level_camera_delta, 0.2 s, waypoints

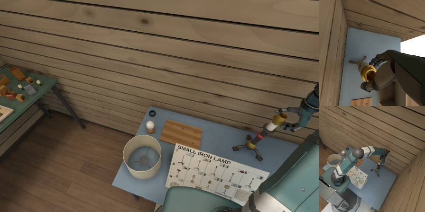R 589 600 411, -34 80 50, 44 60 -66, 58, tips 15 10 124, 24 83 125, 6 83 125. Base. Camera 1693, 0 78 63, 100 0 0

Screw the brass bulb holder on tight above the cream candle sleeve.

R500501502500445500499t500500500i500500500m500500500 B500500500
